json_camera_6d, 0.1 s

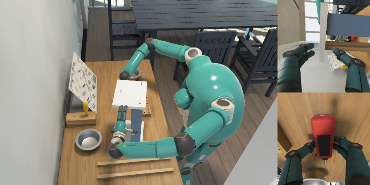R -106 34 1783, -5 60 80, -99 4 -9, 35, tips 0 -25 145, 12 27 146, -12 27 146. L -77 102 1226, 10 -68 73, -4 73 68, 49, tips 0 33 145, 12 -33 147, -12 -32 147. Base. Camera 1283, 4 -73 -68
{"right": {"position": [-0.106, 0.034, 1.783], "rotation": [0.088, 0.800, -0.594, -0.995, 0.041, -0.091], "gripper": 0.035, "thumb": [0.000, -0.025, 0.145], "index": [0.012, 0.027, 0.146], "middle": [-0.012, 0.027, 0.146]}, "left": {"position": [-0.077, 0.102, 1.226], "rotation": [0.995, 0.092, -0.047, -0.036, 0.732, 0.681], "gripper": 0.049, "thumb": [0.000, 0.033, 0.145], "index": [0.012, -0.033, 0.147], "middle": [-0.012, -0.032, 0.147]}, "base": [0.000, 0.000, 0.000]}

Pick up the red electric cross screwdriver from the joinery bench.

{"right": {"position": [-0.104, 0.008, 1.747], "rotation": [0.070, 0.768, -0.636, -0.997, 0.032, -0.071], "gripper": 0.020, "thumb": [0.000, 0.011, 0.125], "index": [0.012, -0.005, 0.134], "middle": [-0.012, -0.004, 0.134]}, "left": {"position": [-0.077, 0.102, 1.226], "rotation": [0.995, 0.092, -0.046, -0.036, 0.731, 0.681], "gripper": 0.049, "thumb": [0.000, 0.033, 0.145], "index": [0.012, -0.033, 0.147], "middle": [-0.012, -0.033, 0.147]}, "base": [0.000, 0.000, 0.000]}
